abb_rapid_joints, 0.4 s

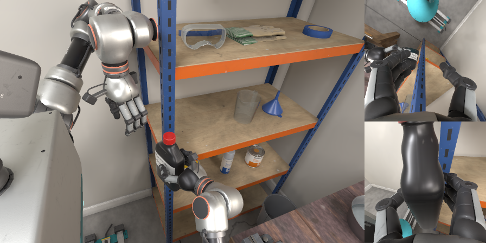R joints 40 14 -54 119 90 -58 56, 391 167 128, -34 91 -24, 94 35 0, 49, tips 0 -34 144, 23 32 146, 0 33 146, -23 32 146. L joints -44 126 83 132 -50 95 -163, 270 215 307, 0 0 -100, -49 87 0, 62, tips 0 41 145, 23 -39 147, 0 -39 147, -23 -39 147. Torso joints 750. Camera 252 -255 680, 29 71 -64, 94 -35 4
T_ROB_R: MoveAbsJ [40.0,13.7,-53.5,118.5,90.0,-58.3,56.1], vmax, fine, tool0;
T_ROB_R: g_MoveTo 49.0;
T_ROB_R: Set_thumb [0.0,-34.2,143.8];
T_ROB_R: Set_index [23.0,32.5,146.0];
T_ROB_R: Set_middle [0.0,32.5,146.1];
T_ROB_R: Set_ring [-23.0,32.4,146.1];
T_ROB_L: MoveAbsJ [-44.3,126.0,83.4,132.0,-49.6,95.0,-162.7], vmax, fine, tool0;
T_ROB_L: g_MoveTo 61.5;
T_ROB_L: Set_thumb [0.0,40.7,144.8];
T_ROB_L: Set_index [23.0,-38.6,146.7];
T_ROB_L: Set_middle [0.0,-38.6,146.7];
T_ROB_L: Set_ring [-23.0,-38.6,146.7];
Set_torso [749.6];

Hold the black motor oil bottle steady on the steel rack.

T_ROB_R: MoveAbsJ [40.2,8.4,-59.0,119.9,94.0,-61.8,53.6], vmax, fine, tool0;
T_ROB_R: g_MoveTo 34.6;
T_ROB_R: Set_thumb [0.0,2.7,129.5];
T_ROB_R: Set_index [23.0,10.4,140.2];
T_ROB_R: Set_middle [0.0,10.5,140.2];
T_ROB_R: Set_ring [-23.0,10.3,140.2];
T_ROB_L: MoveAbsJ [-44.3,126.1,83.3,132.0,-49.6,95.0,-162.7], vmax, fine, tool0;
T_ROB_L: g_MoveTo 61.8;
T_ROB_L: Set_thumb [0.0,40.8,144.7];
T_ROB_L: Set_index [23.0,-38.7,146.7];
T_ROB_L: Set_middle [0.0,-38.7,146.7];
T_ROB_L: Set_ring [-23.0,-38.7,146.7];
